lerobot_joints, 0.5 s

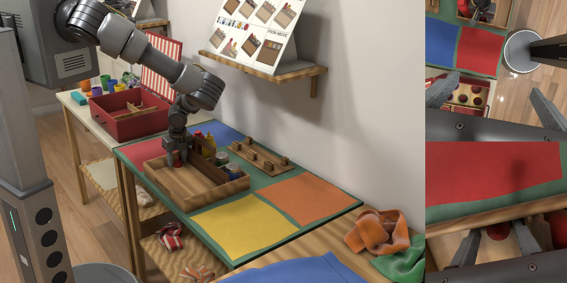R joints 46 37 -89 94 -53 -31 59, 401 -209 30, 5 16 -99, 95 -30 0, 50. L joints 129 8 -110 124 -46 22 -78, 371 16 475, -5 -17 -98, -95 30 0, 110. Torso joints 920. Base. Camera -640 -1296 842, 68 59 -44, 64 -77 -3
{"right_j1.pos": 45.8, "right_j2.pos": 36.6, "right_j3.pos": -89.0, "right_j4.pos": 93.6, "right_j5.pos": -52.5, "right_j6.pos": -31.2, "right_j7.pos": 59.3, "right_grip.pos": 45, "left_j1.pos": 128.5, "left_j2.pos": 8.5, "left_j3.pos": -110.4, "left_j4.pos": 124.0, "left_j5.pos": -46.1, "left_j6.pos": 22.2, "left_j7.pos": -77.6, "left_grip.pos": 100, "t1.pos": 920.1, "forward.pos": 0.0, "left.pos": 0.0, "turn_left.pos": 0.0}

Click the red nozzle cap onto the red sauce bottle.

{"right_j1.pos": 45.4, "right_j2.pos": 36.4, "right_j3.pos": -89.2, "right_j4.pos": 92.6, "right_j5.pos": -51.6, "right_j6.pos": -31.0, "right_j7.pos": 58.3, "right_grip.pos": 45, "left_j1.pos": 128.5, "left_j2.pos": 8.5, "left_j3.pos": -110.4, "left_j4.pos": 124.0, "left_j5.pos": -46.1, "left_j6.pos": 22.2, "left_j7.pos": -77.6, "left_grip.pos": 100, "t1.pos": 920.1, "forward.pos": 0.0, "left.pos": 0.0, "turn_left.pos": 0.0}
